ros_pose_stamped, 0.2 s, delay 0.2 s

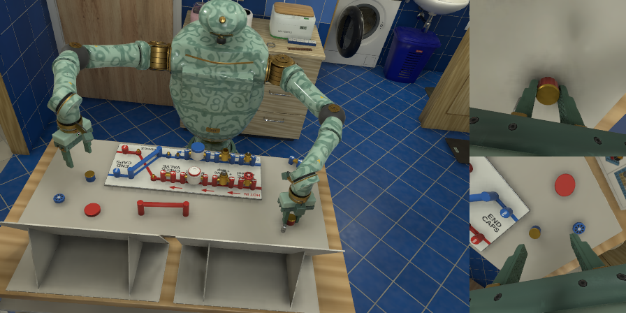R 559 -408 173, -1 1 -100, 91 -42 -1, 69. L 616 300 29, 0 1 -100, -21 98 1, 32. Base. Camera 1419 24 1045, -73 5 -68, -3 99 11
right_pose: {position: {x: 0.5589, y: -0.4084, z: 0.1726}, orientation: {x: -0.841, y: -0.540, z: -0.001, w: 0.006}}
right_gripper: {position: 0.0690}
left_pose: {position: {x: 0.6165, y: 0.2997, z: 0.0293}, orientation: {x: 0.108, y: -0.994, z: -0.005, w: 0.001}}
left_gripper: {position: 0.0317}
base: {forward: 0.0000, left: 0.0000, turn_left: 0.000}

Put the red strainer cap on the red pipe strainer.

right_pose: {position: {x: 0.5588, y: -0.4085, z: 0.1726}, orientation: {x: -0.841, y: -0.540, z: -0.001, w: 0.006}}
left_pose: {position: {x: 0.6104, y: 0.2871, z: 0.0497}, orientation: {x: 0.123, y: -0.992, z: -0.005, w: 0.001}}
left_gripper: {position: 0.0202}
base: {forward: 0.0000, left: 0.0001, turn_left: 0.000}
